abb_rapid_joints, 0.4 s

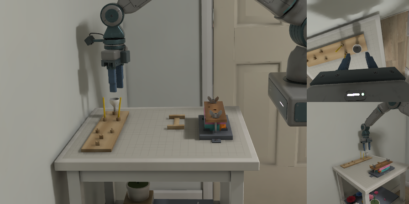R joints -11 48 -5 75 4 57 18, 678 90 924, 1 0 -100, -22 -98 0, 46. Torso joints 525. Base. Camera 439 1438 1242, 9 -96 -26, -100 -8 -4
MoveAbsJ [-10.9,47.8,-4.5,74.6,4.1,57.4,18.3], vmax, fine, tool0;
g_MoveTo 46.2;
Set_torso [524.6];
Set_base [0.0,0.0,0.0];

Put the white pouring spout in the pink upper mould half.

MoveAbsJ [-10.6,49.7,-4.5,72.2,4.2,57.5,18.1], vmax, fine, tool0;
Set_base [0.1,0.0,0.0];
